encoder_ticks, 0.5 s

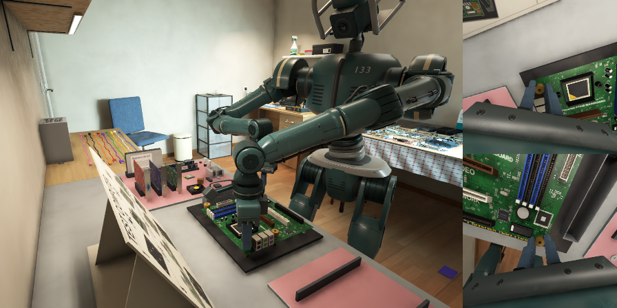R joints 46 44 -68 125 -121 97 57, 326 -152 56, -1 0 -100, 27 -96 -1, 19. L joints 86 -8 -120 38 -68 70 -5, 574 -7 57, 0 1 -100, -74 -67 0, 19. Torso joints 418. Base. Camera 1000 319 443, -71 -63 -31, -66 75 1
2568,2554,1269,3475,670,3157,2697,19,3029,1960,686,2479,1269,2843,1987,19,418,0,0,2048

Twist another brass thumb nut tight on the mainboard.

2503,2527,1347,3471,640,3206,3168,34,3032,1961,676,2477,1282,2841,2324,34,418,0,0,2048
